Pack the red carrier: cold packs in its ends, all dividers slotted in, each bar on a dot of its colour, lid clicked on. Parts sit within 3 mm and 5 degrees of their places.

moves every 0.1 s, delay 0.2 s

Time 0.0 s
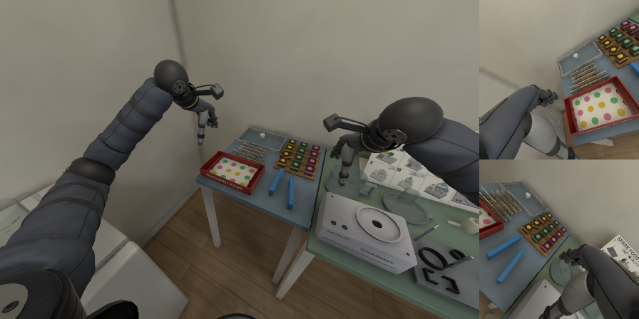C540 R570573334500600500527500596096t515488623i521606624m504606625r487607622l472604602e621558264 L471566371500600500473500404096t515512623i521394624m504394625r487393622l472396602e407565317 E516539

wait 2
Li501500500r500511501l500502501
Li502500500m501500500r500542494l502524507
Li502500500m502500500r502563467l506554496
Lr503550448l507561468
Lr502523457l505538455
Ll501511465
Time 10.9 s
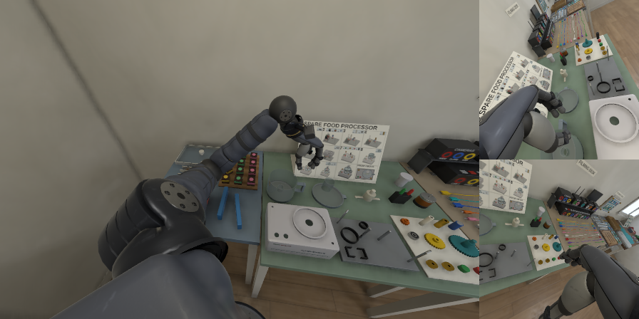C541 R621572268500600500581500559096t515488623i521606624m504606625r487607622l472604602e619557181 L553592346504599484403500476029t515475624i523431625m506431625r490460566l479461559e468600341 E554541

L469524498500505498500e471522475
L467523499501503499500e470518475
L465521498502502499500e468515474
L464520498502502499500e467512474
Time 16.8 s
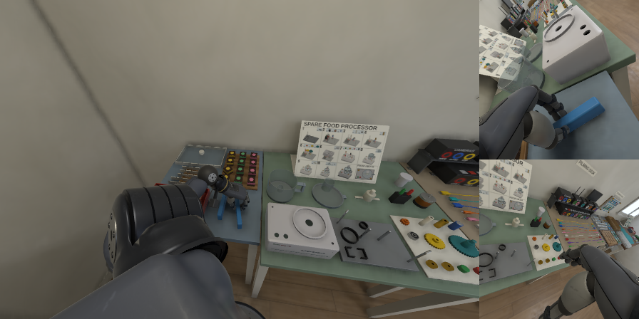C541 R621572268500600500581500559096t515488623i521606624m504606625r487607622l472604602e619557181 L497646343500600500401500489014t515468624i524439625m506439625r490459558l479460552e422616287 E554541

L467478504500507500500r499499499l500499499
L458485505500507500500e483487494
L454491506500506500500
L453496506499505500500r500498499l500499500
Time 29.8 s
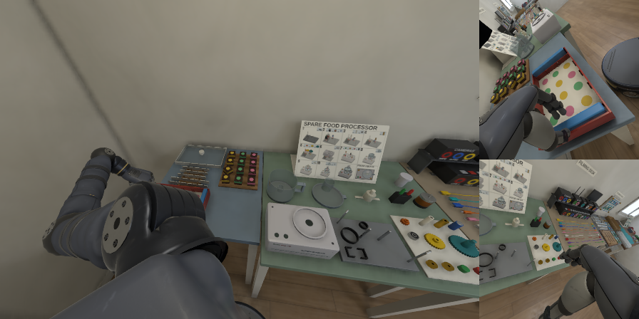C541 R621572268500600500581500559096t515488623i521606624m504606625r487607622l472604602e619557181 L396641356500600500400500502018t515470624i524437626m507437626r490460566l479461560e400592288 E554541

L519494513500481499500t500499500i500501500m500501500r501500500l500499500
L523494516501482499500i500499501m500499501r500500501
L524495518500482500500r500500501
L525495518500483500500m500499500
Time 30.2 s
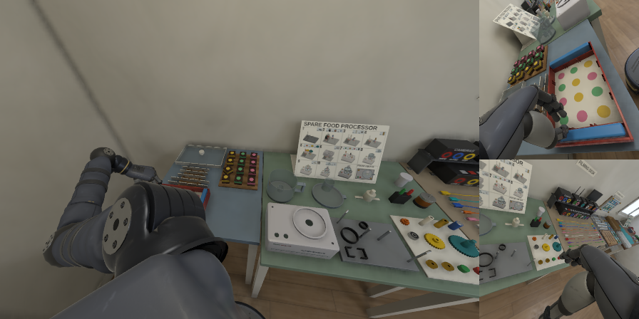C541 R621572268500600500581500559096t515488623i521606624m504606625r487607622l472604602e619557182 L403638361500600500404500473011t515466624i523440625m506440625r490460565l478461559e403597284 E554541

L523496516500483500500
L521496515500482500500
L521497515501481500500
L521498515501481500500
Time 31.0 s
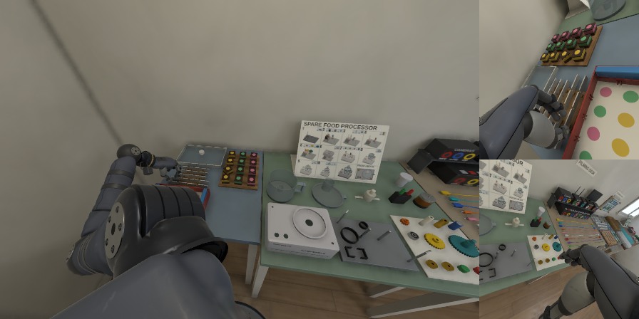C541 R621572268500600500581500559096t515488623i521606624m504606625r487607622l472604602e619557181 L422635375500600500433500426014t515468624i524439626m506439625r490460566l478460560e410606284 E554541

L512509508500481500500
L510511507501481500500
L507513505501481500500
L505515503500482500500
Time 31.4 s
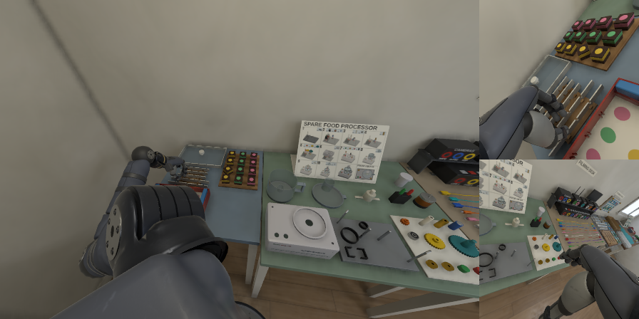C541 R621572268500600500581500559096t515488623i521606624m504606625r487607622l472604602e619557181 L428639380500600500457500410014t515468624i524439626m506439625r490460566l478460560e415611283 E554541

L503515502500484500500
L502513502500487500500
L501508500500493500500
hold
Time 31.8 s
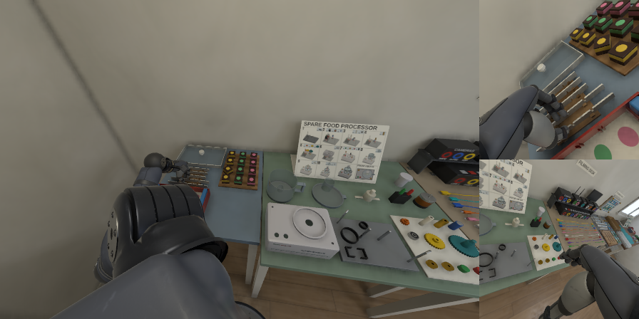C541 R621572268500600500581500559096t515488623i521606624m504606625r487607622l472604602e619557181 L430645381500600500482500402014t515468624i524439626m506439625r490460566l478460560e421616281 E554541

hold
L501505499
L502510499
L502514499
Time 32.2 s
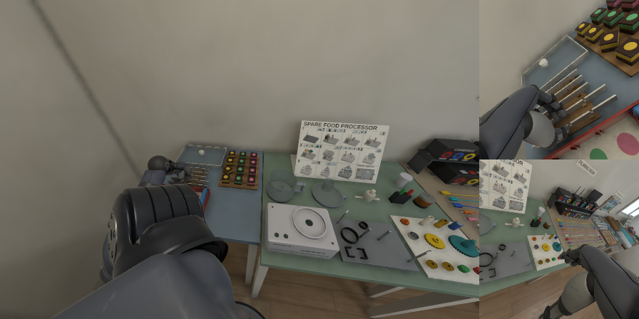C541 R621572268500600500581500559096t515488623i521606624m504606625r487607622l472604602e619557181 L430646381500600500486500401014t515468624i524439626m506439625r490460566l478460560e422617280 E554541

L501515500
L500510500
hold
hold
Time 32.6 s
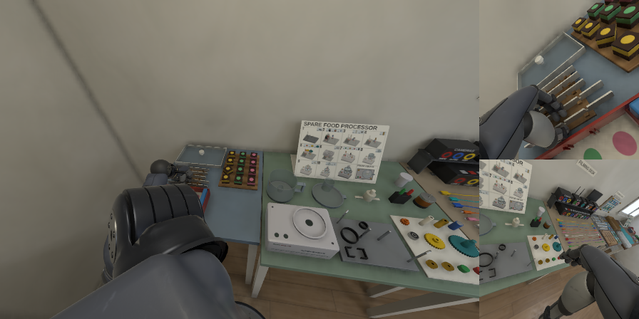C541 R621572268500600500581500559096t515488623i521606624m504606625r487607622l472604602e619557181 L431652381500600500486500401014t515468624i524439626m506439625r490460566l478460560e424618279 E554541

Lt500496500i500505500m500504500
Li500506500
Lt500495500i500506499m500505500
Lt500496500i500507499m500505500
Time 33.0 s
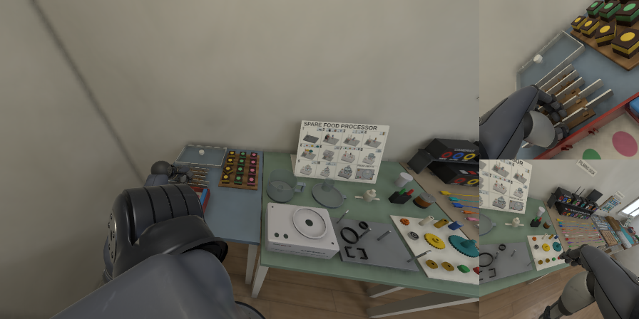C541 R621572268500600500581500559096t515488623i521606624m504606625r487607622l472604602e619557181 L431653381500600500485500401012t515467624i524440626m506439625r490460566l478460560e424618279 E554541

Lt500496500m500505500
Lt500496500i500501500m500505500
Lt500496498i499501499m500501499
Lt501490496i498504498m500503498r500499498l501500498
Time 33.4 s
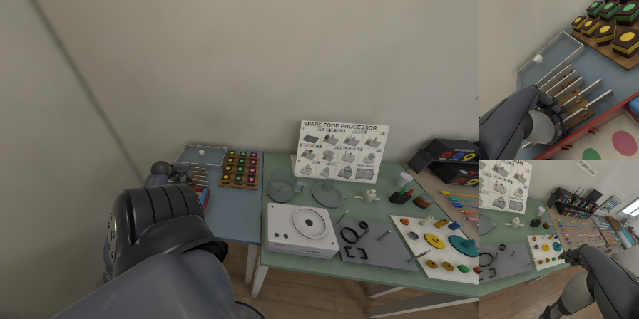C541 R621572268500600500581500559096t515488623i521606624m504606625r487607622l472604602e619557181 L431653381500600500485500401001t515462625i524447626m506446625r490460566l478460560e424618279 E554541

Lt502484494i498508497m499506496r500500497
Lt502484494m499507496r500500497l501500497
Li498509497r500500497
Lr500500497l500500498
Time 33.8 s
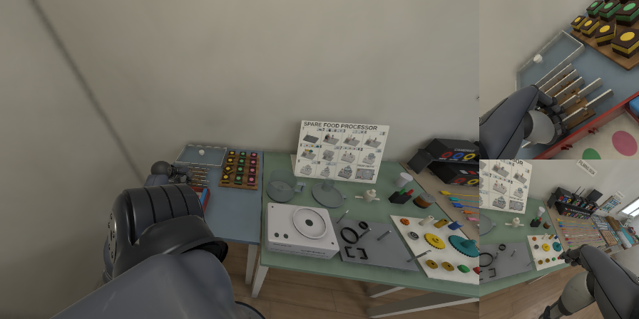C541 R621572268500600500581500559096t515488623i521606624m504606625r487607622l472604602e619557181 L431653381500600500485500401000t515460624i523447625m506446625r490460564l479460558e424618279 E554541

Lr500500497l500500498
Lr500500497l500500498
hold
Lr500499497l500499498
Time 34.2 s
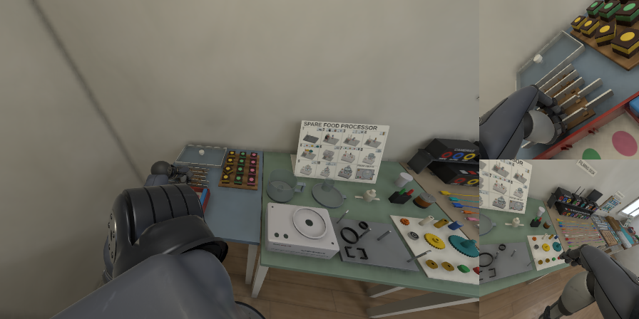C541 R621572268500600500581500559096t515488623i521606624m504606625r487607622l472604602e619557181 L431653381500600500485500401000t515460624i523447625m506447625r490460560l479460555e424618279 E554541

L500496500
L500492500
L499486500r500499499l500499498
L499480498
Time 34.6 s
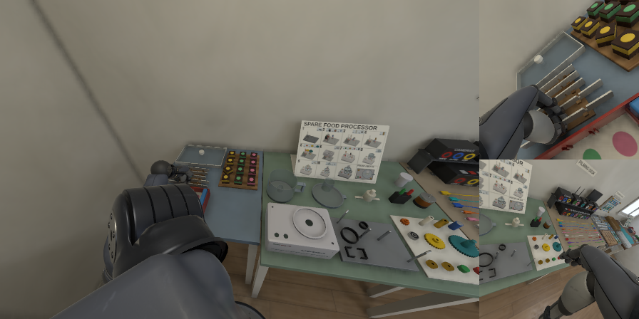C541 R621572268500600500581500559096t515488623i521606624m504606625r487607622l472604602e619557181 L431652381500600500485500401000t515460624i523447625m506447625r490459558l479459553e424618279 E554541

L498474489502500500500
L495472477503499499500t501485494r499499499
L492478464503498499500
L490487456503499499500
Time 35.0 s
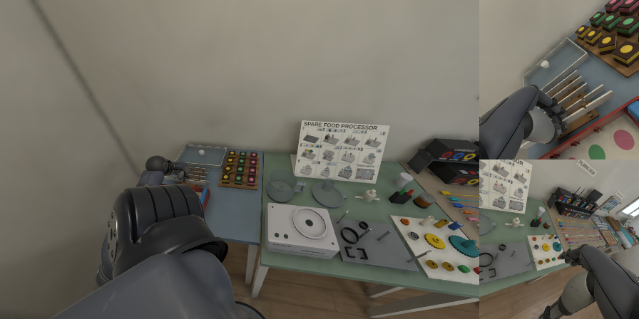C542 R621572268500600500581500559096t515488623i521606624m504606625r487607622l472604602e619557181 L430642377500600502486502401000t515460624i523447625m506447625r490458557l478458551e421616278 E554541

L491502460503499500500
L494515471502499500500
L497519485
L499516495
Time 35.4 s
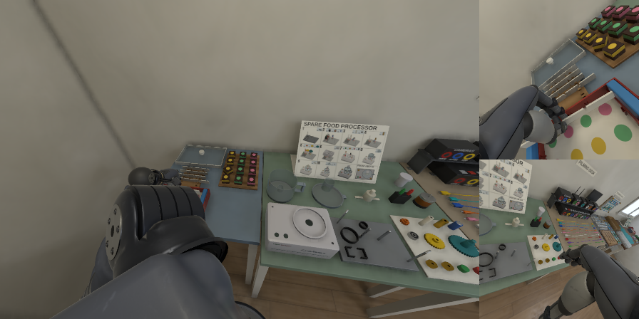C541 R621572268500600500581500559096t515488623i521606624m504606625r487607622l472604602e619557182 L427639361500600507488507401000t514460624i523447625m506447625r490458556l478458551e422616260 E554541

L499509499
L499503500
hold
hold
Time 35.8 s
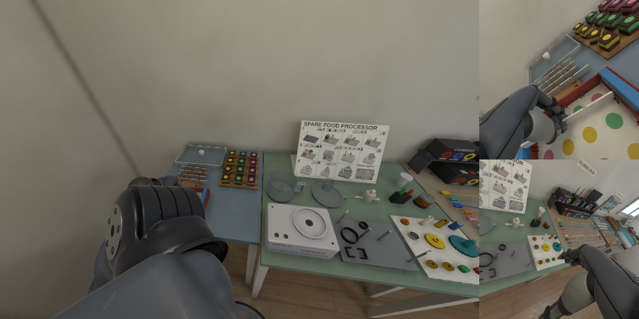C542 R621572268500600500581500559096t515488623i521606624m504606625r487607622l472604602e619557181 L426645358501600507488507401000t514460624i523447625m506447625r490458556l478458551e425616254 E554541

L500501500499500497500
L500503501498499495500
L500503501499499496500
L500504500
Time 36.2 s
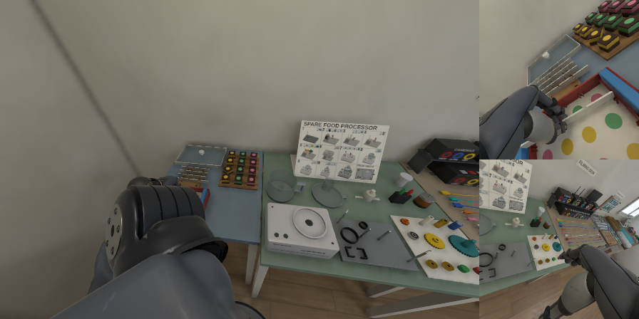C541 R621572268500600500581500559096t515488623i521606624m504606625r487607622l472604602e619557181 L426645358504600506489506401000t514460624i523447625m506447625r490458556l478458551e425616255 E554541

L500504499
L501504499
L500506500
L500507500
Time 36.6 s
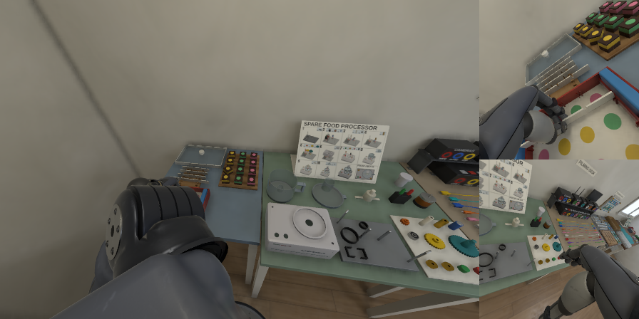C541 R621572268500600500581500559096t515488623i521606624m504606625r487607622l472604602e619557181 L426647358506600506489506401000t514460624i523447625m506447625r490458556l478458551e425616255 E554541

hold
hold
hold
L500504500
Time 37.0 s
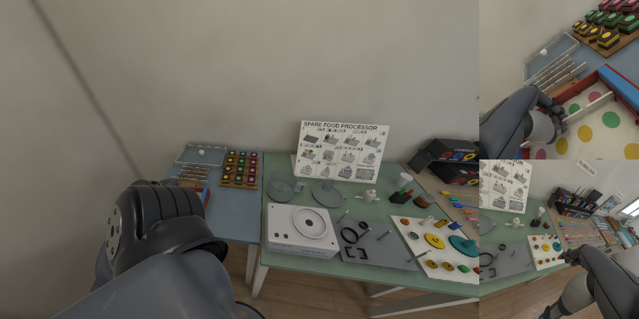C541 R621572268500600500581500559096t515488623i521606624m504606625r487607622l472604602e619557181 L426649358506600506489506401000t514460624i523447625m506447625r490458556l478458551e426617254 E554541

L500508500
L500508500
L500504500t501489496i499507497m500505498r500499500
L500502500t500496499i500502499m500502499r500499500
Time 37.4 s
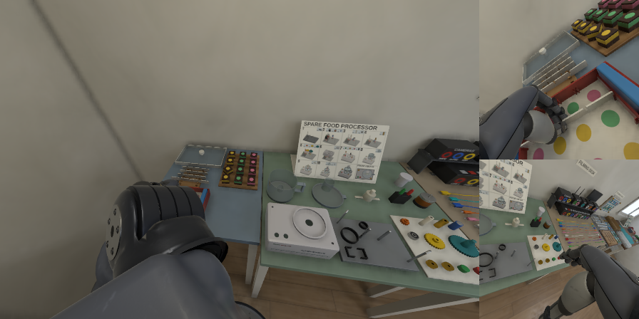C541 R621572268500600500581500559096t515488623i521606624m504606625r487607622l472604602e619557181 L426651358506600506489506401000t514460624i523447625m506447625r490458556l478458551e427617254 E554541

Lt500501500i500499500m500499500r500501500
L500500500t500502500i500498500m500498500r500501500
Lt500503500i500497500m500497500
Lt500504500i500496500m500496500
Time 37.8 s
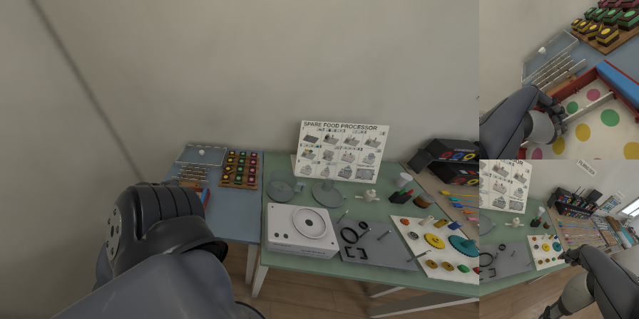C541 R621572268500600500581500559096t515488623i521606624m504606625r487607622l472604602e619557182 L426652358506600506489506401002t514462624i523446625m506445625r490458556l478458551e427617254 E554541

Lt500505500i500494500m500495500r500500503l500501504
Lr500501504l500501503
Lt501502500r500501507l501502506
Ll500501503
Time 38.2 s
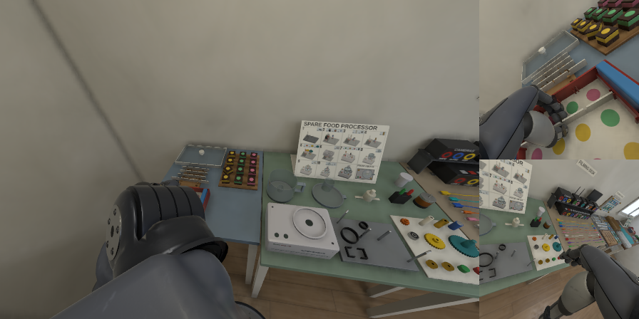C541 R621572268500600500581500559096t515488623i521606624m504606625r487607622l472604602e619557181 L426652358506600506489506401012t514467624i523440625m506440625r490459559l478459554e427617254 E554541

Lm500499500r500501504l500500503
Lt500501500r500500502l500500502
Lr500500502
hold
Ll501500501
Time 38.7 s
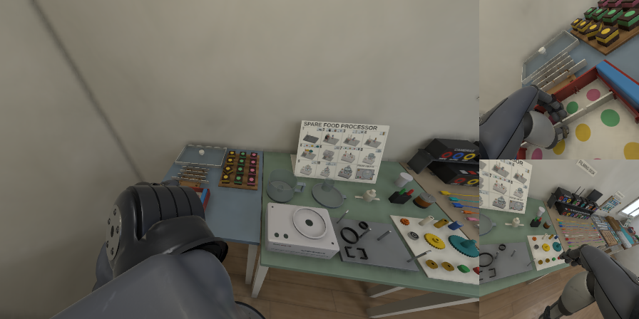C541 R621572268500600500581500559096t515488623i521606624m504606625r487607622l472604602e619557181 L426652358506600506489506401014t515468624i523439625m506439625r490460566l478461559e427617254 E554541

L500499500
L500491500
L500482501
L501475506499501501500
L502473514498501502500
L505482527498501502500
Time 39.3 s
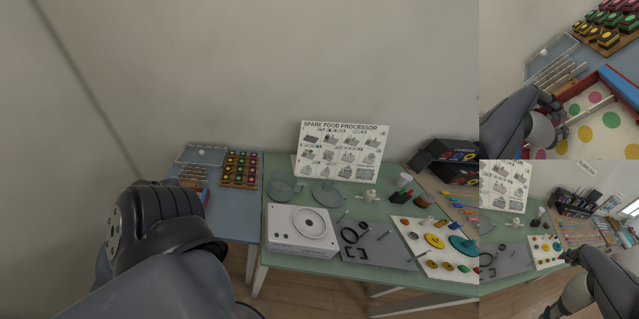C541 R621572268500600500581500559096t515488623i521606624m504606625r487607622l472604602e619557181 L426648358506600506489506401014t515468624i523439625m506439625r490460566l479461559e426616254 E554541

L508493539498501502500
L509503543498501502500
L508508541
L506510535499501501500
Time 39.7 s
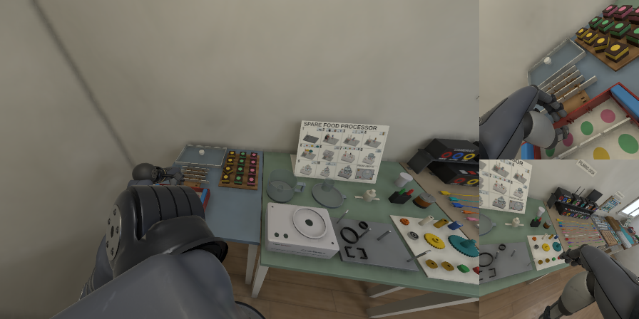C541 R621572268500600500581500559096t515488623i521606624m504606625r487607622l472604602e619557181 L429640372503600502487503401014t515468624i523439625m506439625r490460566l479461559e420615274 E554541

L505510528
L504509518500501502500
L502508510
L501504504
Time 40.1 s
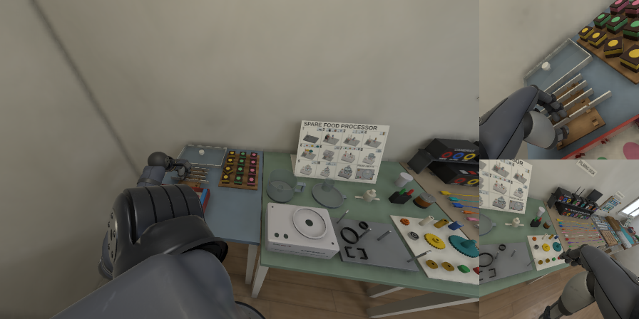C541 R621572268500600500581500559096t515488623i521606624m504606625r487607622l472604602e619557181 L431645386501600500486500401014t515468624i523439625m506439625r490460566l479461559e421615286 E554541

L501501501500500500500
hold
hold
L501504499
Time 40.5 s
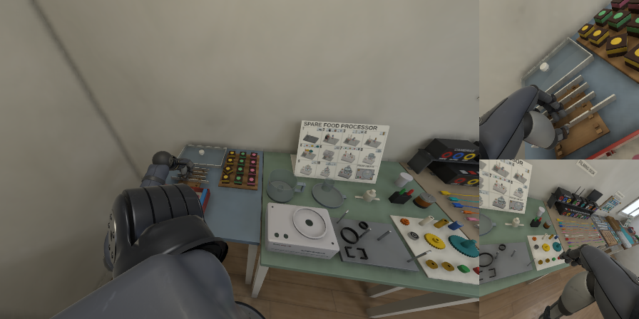C541 R621572268500600500581500559096t515488623i521606624m504606625r487607622l472604602e619557181 L432646388500600500485500401014t515468624i523439625m506439625r490460566l479461559e421615287 E554541

L502509499
L501514500
L500515500
L500510500
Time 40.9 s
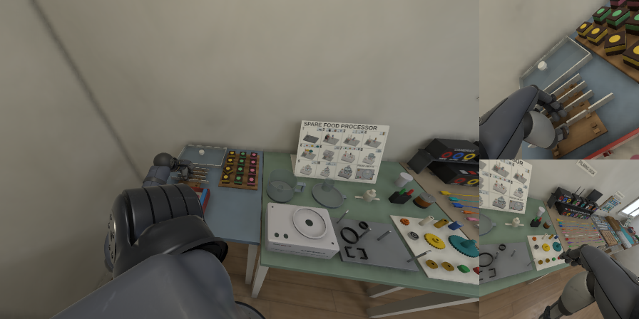C541 R621572268500600500581500559096t515488623i521606624m504606625r487607622l472604602e619557181 L432650388500600500485500401014t515468624i523439625m506439625r490460566l479461559e422616286 E554541

hold
Lm500499501
Lt500497500i500504500m500502501
Lt500496500i500505500m500503501
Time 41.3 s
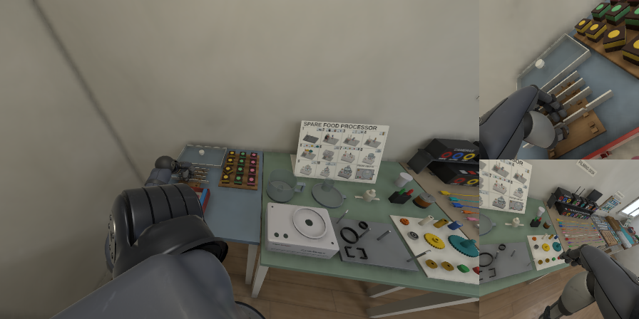C541 R621572268500600500581500559096t515488623i521606624m504606625r487607622l472604602e619557182 L432652388500600501485501401014t515468624i523439625m506440624r490460566l479461559e423617286 E554541

Li500505500m500503501
Lt500496501i500505500m500504501
Li500505500m500504501
Lt500496500i500505500m500505500
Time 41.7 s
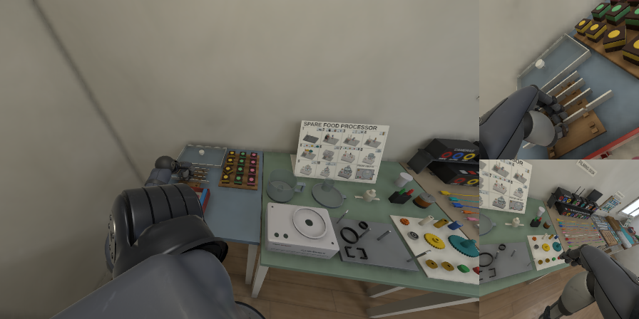C541 R621572268500600500581500559096t515488623i521606624m504606625r487607622l472604602e619557182 L432652388500600501485501401005t515464624i524445626m506444625r490460566l479461559e423617286 E554541

Lt500495500i500503500m500502500
Lt501492497i499503498m500502498r500500499
Lt501485495i498506497m500505497r500500497l500500498
Lt502482492i498508496m500507495
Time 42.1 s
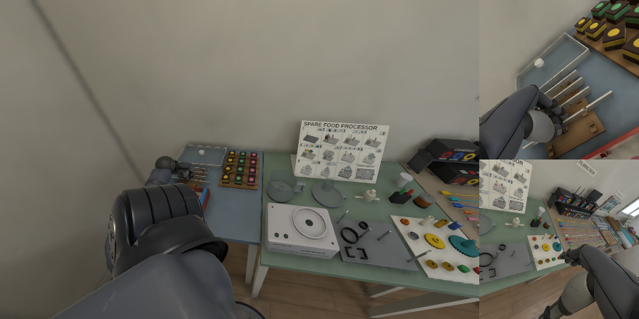C541 R621572268500600500581500559096t515488623i521606624m504606625r487607622l472604602e619557181 L432653388500600500485500401000t515462625i524447626m506447626r490460566l479461559e423617286 E554541

Li498509496r500500497l501500497
L500499500t502483493i498510496m499508496r500500497
L500496500l501499498
L500491500t502483494r500500497l500500498
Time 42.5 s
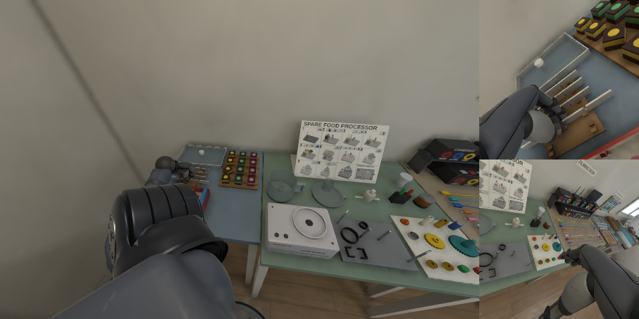C541 R621572268500600500581500559096t515488623i521606624m504606625r487607622l472604602e619557181 L432653388500600500485500401000t515460624i524448625m507447624r490460562l479460556e423617286 E554541

L500486500
L500481498r500499497l500500498
L498477488501500500500e497499492
L495477477502499500500r500499498l500499498
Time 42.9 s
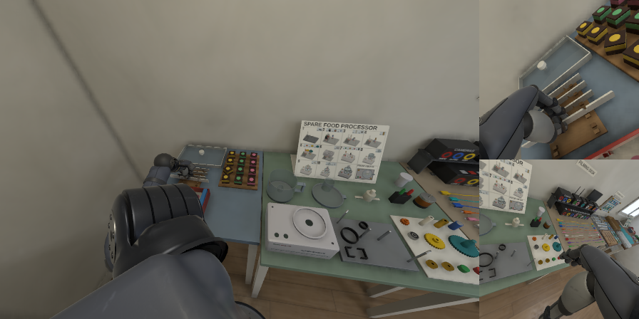C541 R621572268500600500581500559096t515488623i521606624m504606625r487607622l472604602e619557181 L432648388500600500485500401000t515460624i525448625m506447625r490460560l479460554e422616287 E554541

L493483465502499499500
L492490457502500499500r500499498
L491495454502500500500
L491497454501499500500r499499499l500499499
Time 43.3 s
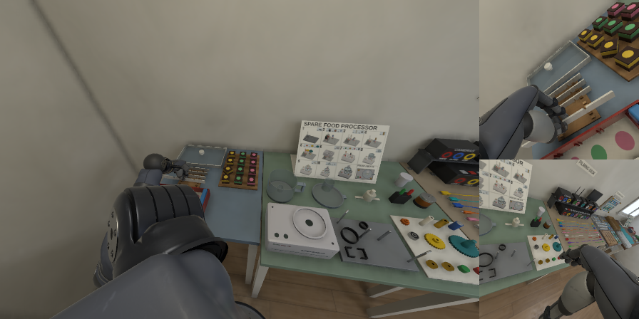C541 R621572268500600500581500559096t515488623i521606624m504606625r487607622l472604602e619557181 L430640376501600503486503401000t515460624i525448625m506447625r490459557l478459552e420616278 E554541

L492500455501499499500
L492503457
L493507463501500500500e509491457
L495512472502500500500e502485463
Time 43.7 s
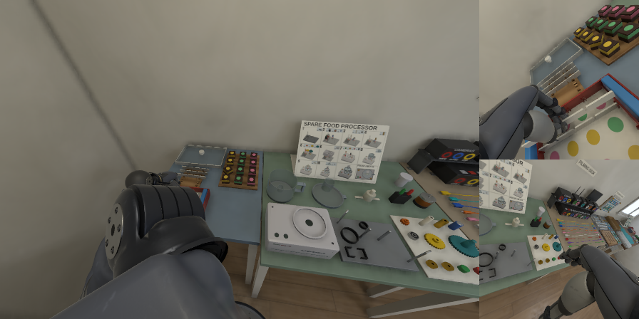C541 R621572268500600500581500559096t515488623i521606624m504606625r487607622l472604602e619557181 L426639356501600506487506401000t515460624i525448625m506447625r490458556l478458551e422614256 E554541

L497513483e497485476
L498512493e496490489
hold
L500503500
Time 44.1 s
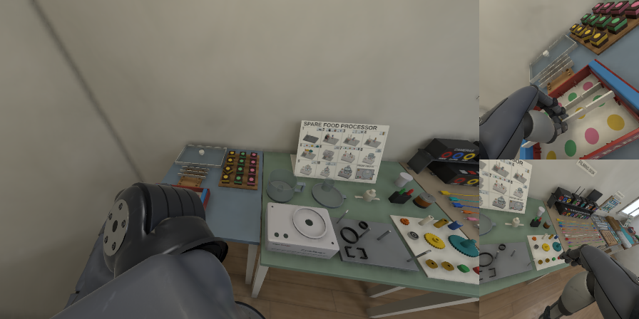C541 R621572268500600500581500559096t515488623i521606624m504606625r487607622l472604602e619557182 L424643345501600508487508401000t515460624i525448625m506447625r490458556l478458551e424609240 E554541

hold
Lt503483493r500499500
L500499500499499500500
L500500501497498500500e494498504
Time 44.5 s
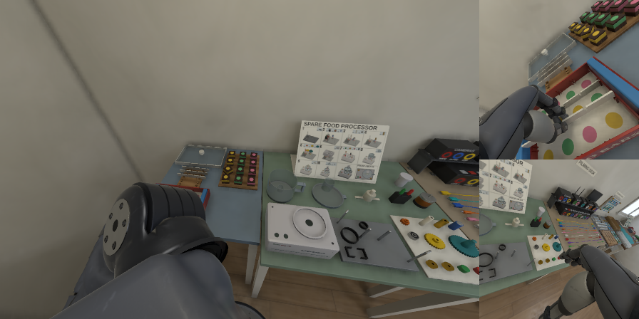C541 R621572268500600500581500559096t515488623i521606624m504606625r487607622l472604602e619557181 L424645345501600508487508401000t515460624i525448625m506447625r490458556l478458551e424608239 E554541

L501502502496498500500e490495506
L500504501e491494504
L500504500499499500500e493495501
L500504499
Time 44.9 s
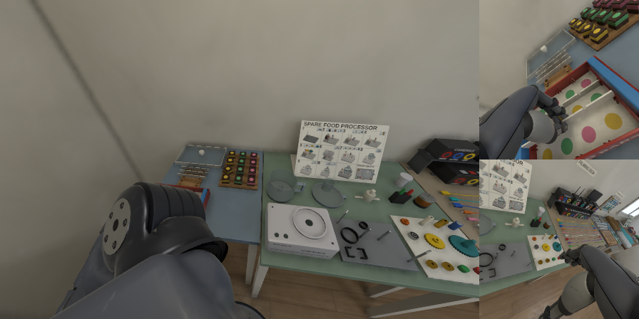C541 R621572268500600500581500559096t515488623i521606624m504606625r487607622l472604602e619557181 L425646345501600503490503401000t515460624i525448625m506447625r490457556l478458551e420606241 E554541

L500503500500500500500
L500505500e499498500
L500506500e496495499
L500504500
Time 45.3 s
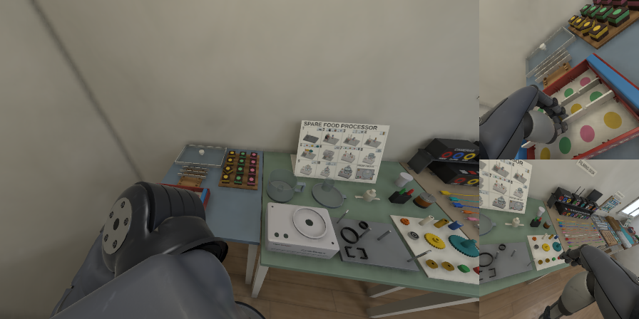C541 R621572268500600500581500559096t515488623i521606624m504606625r487607622l472604602e619557182 L425647345501600503490503401000t515460624i525448625m506447625r490457556l478458551e420606241 E554541

hold
hold
L500505500
L500509500
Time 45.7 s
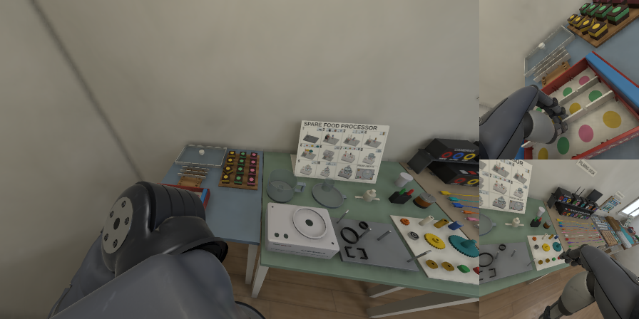C541 R621572268500600500581500559096t515488623i521606624m504606625r487607622l472604602e619557182 L425648345501600503490503401000t515460624i525448625m506447625r490457556l478458551e419605241 E554541

L500508500t504483494i496510496
L500505500t503487495i497508497m500506497
Lt501496499i500503499m500502499
Lt500501500i501499500m500499500
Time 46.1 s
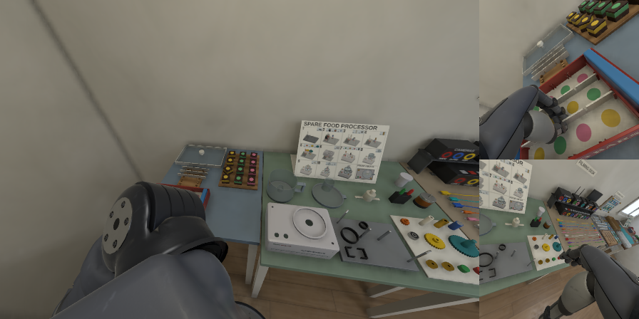C541 R621572268500600500581500559096t515488623i521606624m504606625r487607622l472604602e619557181 L425651345501600503490503401000t515460624i523448625m506447625r490457556l478458551e419605241 E554541

Lt500502500i501498500m500498500
Lt500503500i500496500m500497500
Lt500504500i500496500m500496500
Lt500505500i500493500m500494500r500502503l501502502
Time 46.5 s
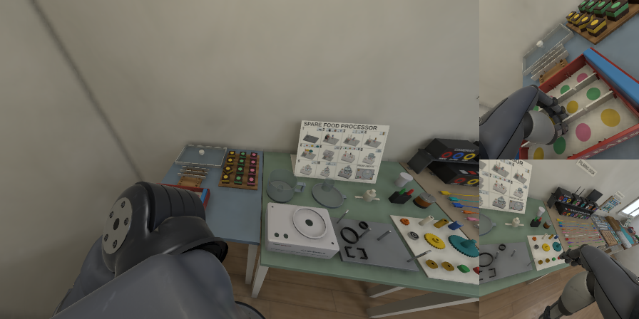C541 R621572268500600500581500559096t515488623i521606624m504606625r487607622l472604602e619557182 L425652345501600503490503401002t515463624i525446626m507446625r490457556l478458551e420605241 E554541

Lt500503500r500503504l501503503
Li499496500r500500505l501502506
Lr500500503
Lr500500502l500500503
